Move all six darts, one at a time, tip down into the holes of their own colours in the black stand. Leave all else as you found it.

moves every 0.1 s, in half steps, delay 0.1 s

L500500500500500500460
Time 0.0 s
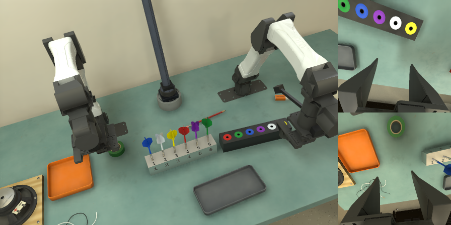C545 R423679396501600501596499529075 L572694406499600500595501531075

L494498501497502500460
L485496504490504500460
L471494509483506500500
L456488513474508499500
L445486515466512500460
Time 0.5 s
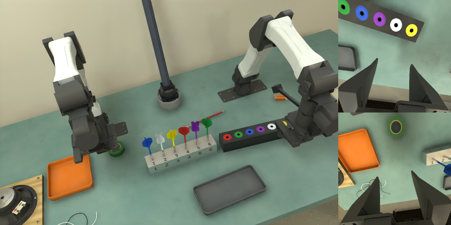C545 R423679396501600501596499529075 L570695407499600496596502528068

L440488519463514501469
L435490523463514501500
L432492523463514501500
L434490524461514500500
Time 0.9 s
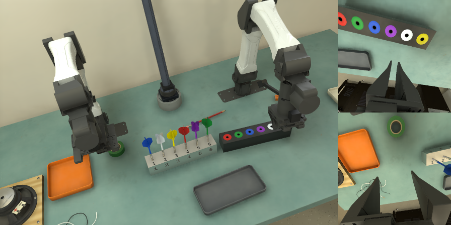C545 R423679396501600501596499529075 L559692411498597474598507519014

L437488524461514500500
L438488522461514500500
L436488521461514500500
L437488520462514498500
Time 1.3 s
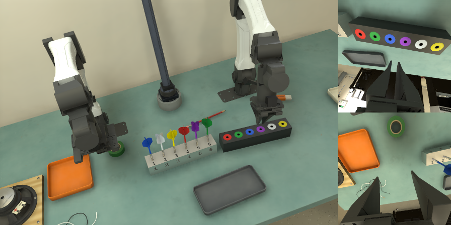C545 R423679396501600501596499529075 L547690416495587452599509507014

L441488517462512498500
L443488519461512500500
L441488522463512501500
L439488521463514501500
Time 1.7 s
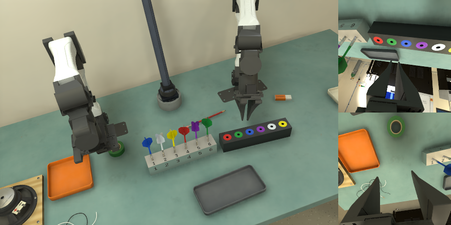C545 R423679396501600501596499529075 L535687421490573433599509495014

L436490518461514500500
L437488517461512500500
L436486518463512501500
L442484516467512501500
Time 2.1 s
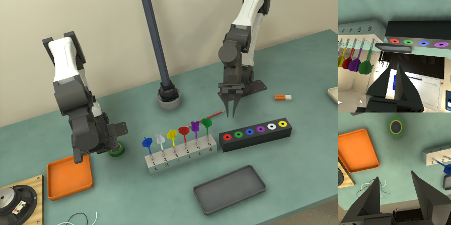C545 R423679396501600501596499529075 L522685425483555418599505484014

L447488516470514501500
L460498508477510498500
L470508498483508496500
L480512493
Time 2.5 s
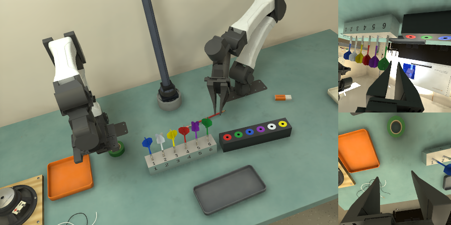C545 R423679396501600501596499529075 L512683428477539411597501475014

L490510493496502499500
L498508496
hold
hold
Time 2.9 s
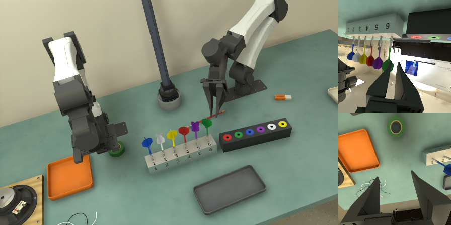C545 R423679396501600501596499529075 L510684427475535410596500473014

L489490492497500505500
L477474484492498511500
L474464482490496515500
L473458483490496515500
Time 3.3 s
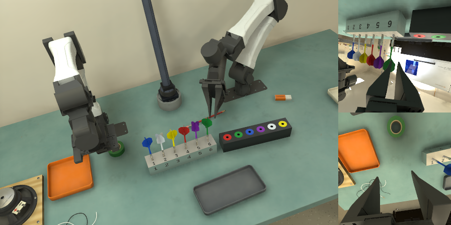C545 R423679396501600501596499529075 L508683426474533409596502474014

L479462485
L485472490494498508500
hold
hold
